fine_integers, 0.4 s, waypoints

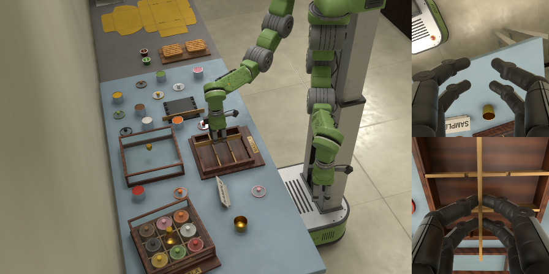R 465 117 81, 0 -2 -100, -2 100 -2, 0, tips 19 -7 146, 18 7 146, -18 6 146, -18 -7 146. L 220 562 175, 0 0 -100, 34 94 0, 27, tips 18 22 147, 18 -21 147, -18 -21 147, -18 21 147. Base. Camera 732 1426 1408, -12 -70 -70, -97 23 -7
46477,11735,8126,347,-31386,244,0,1865,-681,14563,1842,706,14600,-1842,650,14559,-1842,-742,14581,21986,56198,17519,-5480,-30918,8,2700,1842,2157,14657,1842,-2143,14677,-1842,-2142,14677,-1842,2127,14650,0,0,0

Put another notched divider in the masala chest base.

45154,16117,7334,212,-31428,10,0,1860,2340,12460,1842,-3681,11058,-1842,-3445,11239,-1842,3573,11152,21979,56216,17507,-5480,-30924,14,2706,1842,2177,14732,1842,-2176,14686,-1842,-2176,14686,-1842,2186,14684,-15,-2,0
